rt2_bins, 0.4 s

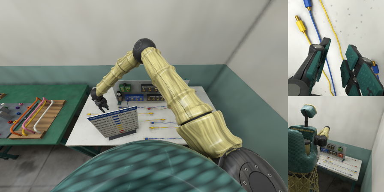R 712 195 111, 8 6 -100, 59 -81 0, 30. Base. Head -16 49. Camera 126 -22 874, 63 -18 -75, -28 -96 0

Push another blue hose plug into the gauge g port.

0 127 177 117 125 130 184 186 128 128 128 128 128
